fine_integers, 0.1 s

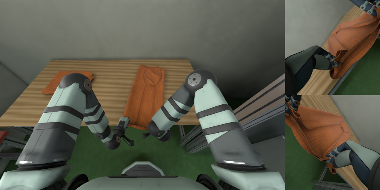R 387 -78 46, 4 0 -100, 100 0 4, 0, tips 12 30 104, 18 39 105, 3 41 106, -11 39 102. L 405 95 38, 34 -7 -94, -92 18 -35, 0, tips 13 -33 105, 18 -45 106, 3 -41 106, -10 -39 102. Base. Head 0 52. Camera 130 0 688, 61 0 -79, 0 -100 0
38746,-7788,4609,21950,22037,492,0,1217,2982,10398,1790,3927,10453,335,4095,10595,-1072,3856,10176,40548,9483,3843,-18442,22328,-4052,0,1302,-3325,10537,1829,-4473,10628,349,-4114,10599,-1031,-3854,10228,0,0,0,-8,9062

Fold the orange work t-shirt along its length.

38690,-7790,5350,21909,22026,529,0,1821,6808,8058,1415,1593,9045,461,2729,9778,-1066,3921,10212,40492,9155,4883,-18589,22887,-3449,0,1927,-7590,7701,1471,-1735,9083,458,-2702,9739,-1026,-3887,10215,12,-3,1,16,9070
